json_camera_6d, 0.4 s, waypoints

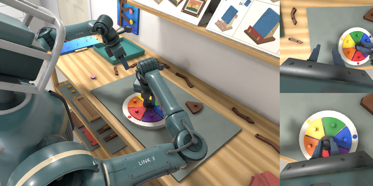R 41 32 880, 7 57 82, 93 26 -25, 24. L -68 -131 948, 34 63 70, 36 59 -72, 40. Base. Camera 628, 5 -79 -62
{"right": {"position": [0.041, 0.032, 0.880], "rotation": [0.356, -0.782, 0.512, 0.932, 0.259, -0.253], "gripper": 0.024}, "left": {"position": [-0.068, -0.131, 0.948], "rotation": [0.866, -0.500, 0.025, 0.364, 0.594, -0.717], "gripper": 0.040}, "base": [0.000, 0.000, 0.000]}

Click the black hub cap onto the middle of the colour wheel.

{"right": {"position": [0.040, 0.041, 0.887], "rotation": [0.368, -0.777, 0.512, 0.927, 0.264, -0.266], "gripper": 0.000}, "left": {"position": [-0.067, -0.130, 0.947], "rotation": [0.866, -0.500, 0.025, 0.364, 0.595, -0.717], "gripper": 0.040}, "base": [0.000, 0.000, 0.000]}
